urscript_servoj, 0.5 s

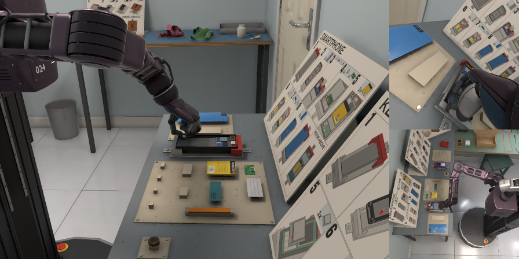R joints 94 21 -117 112 50 -68 103, 464 4 826, -12 0 -99, 99 5 -12, 2, tips 15 28 91, 15 47 92, 6 38 53, -8 36 47, -19 35 43. Torso joints 611. Base. Camera 610 -838 1234, -13 90 -41, 99 12 -4
servoj([1.6388, 0.3605, -2.0491, 1.9557, 0.8791, -1.1800, 1.7942])
rq_move(248)
set_thumb([0.015, 0.028, 0.091])
set_index([0.015, 0.047, 0.092])
set_middle([0.006, 0.038, 0.053])
set_ring([-0.008, 0.036, 0.047])
set_little([-0.019, 0.035, 0.043])
set_torso([0.611])
set_base([0.000, 0.000, 0.0000])

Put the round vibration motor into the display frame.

servoj([1.6392, 0.3608, -2.0466, 1.9363, 0.9157, -1.1681, 1.7625])
rq_move(255)
set_thumb([0.015, 0.035, 0.087])
set_index([0.017, 0.040, 0.088])
set_little([-0.018, 0.035, 0.043])
set_base([0.000, 0.000, 0.0001])
